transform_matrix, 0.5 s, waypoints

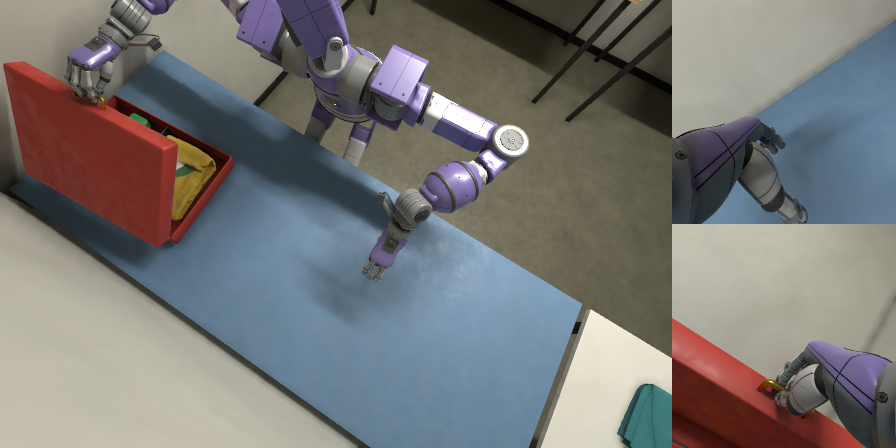R 476 -444 1158, 67 -1 -74, 74 -3 67, 0, tips 16 43 123, 25 49 124, 4 49 122, -12 52 121. L 431 350 928, -1 0 -100, -100 1 1, 84, tips 15 3 124, 21 -97 126, 4 -96 125, -13 -97 122. Base. Camera 725 295 1899, -32 -9 -94, -47 88 8
right matrix: 0.031 0.740 0.672 0.476 0.999 -0.032 -0.012 -0.444 0.013 0.672 -0.740 1.158; gripper: 0.000; thumb: 0.016 0.043 0.123; index: 0.025 0.049 0.124; middle: 0.004 0.049 0.122; ring: -0.012 0.052 0.121
left matrix: -0.014 -1.000 -0.008 0.431 -1.000 0.014 -0.002 0.350 0.002 0.008 -1.000 0.928; gripper: 0.084; thumb: 0.015 0.003 0.124; index: 0.021 -0.097 0.126; middle: 0.004 -0.096 0.125; ring: -0.013 -0.097 0.122
base: 0.000 0.000 0.000

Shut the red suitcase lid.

right matrix: 0.030 0.738 0.674 0.453 1.000 -0.024 -0.017 -0.445 0.004 0.674 -0.739 1.146; thumb: 0.019 0.068 0.110; index: 0.019 0.035 0.117; middle: 0.005 0.046 0.121; ring: -0.011 0.048 0.119
left matrix: -0.013 -1.000 -0.007 0.430 -1.000 0.013 -0.002 0.351 0.002 0.007 -1.000 0.928; index: 0.021 -0.097 0.125; middle: 0.004 -0.097 0.125
